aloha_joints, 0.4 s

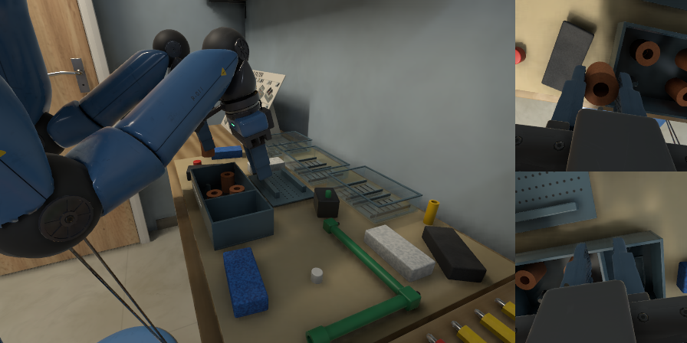R joints -37 13 107 -10 -107 33, 465 33 128, 26 0 -97, 0 -100 0, 26. L joints 1 -9 134 -1 -111 -1, 394 224 136, 24 1 -97, 1 -100 -1, 33. Torso joints 650. Base. Camera 288 -417 347, 32 85 -42, 93 -36 -2
[0.020, -0.161, 2.346, -0.009, -1.941, -0.013, 0.35, -0.650, 0.223, 1.868, -0.166, -1.874, 0.581, 0.27, 0.650, 0.000, 0.000, 0.000]

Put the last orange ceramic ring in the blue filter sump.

[-0.216, -0.245, 2.296, -0.058, -1.815, 0.205, 0.00, -0.449, 0.342, 1.688, -0.130, -1.756, 0.406, 0.27, 0.650, 0.000, 0.000, 0.000]
